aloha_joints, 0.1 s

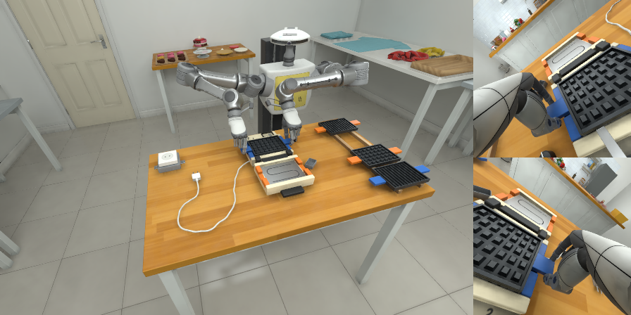R joints 60 110 -63 139 63 -53 67, 516 -426 857, 4 -1 -100, 99 -9 4, 15, tips 15 31 133, 18 76 135, 7 49 68, -11 47 60. L joints 108 14 -75 87 -111 92 -83, 517 -194 854, 1 0 -100, -100 -4 -1, 16, tips 15 -28 134, 17 -73 135, 7 -49 68, -12 -47 60. Torso joints 483. Base. Camera 1361 -637 1475, -78 17 -61, 25 97 -6
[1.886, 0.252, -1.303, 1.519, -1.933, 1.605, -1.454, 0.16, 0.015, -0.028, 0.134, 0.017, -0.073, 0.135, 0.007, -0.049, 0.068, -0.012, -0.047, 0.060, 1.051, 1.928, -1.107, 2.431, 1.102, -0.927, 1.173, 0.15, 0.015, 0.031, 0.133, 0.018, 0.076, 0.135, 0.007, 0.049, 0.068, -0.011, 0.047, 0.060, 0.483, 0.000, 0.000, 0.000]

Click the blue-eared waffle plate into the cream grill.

[1.877, 0.245, -1.312, 1.521, -1.944, 1.599, -1.442, 0.01, 0.020, -0.074, 0.112, 0.025, -0.026, 0.110, 0.007, -0.048, 0.068, -0.011, -0.047, 0.060, 1.033, 1.922, -1.119, 2.434, 1.068, -0.913, 1.185, 0.00, 0.009, 0.071, 0.114, 0.024, 0.026, 0.109, 0.007, 0.048, 0.068, -0.011, 0.046, 0.060, 0.483, 0.000, 0.000, 0.000]
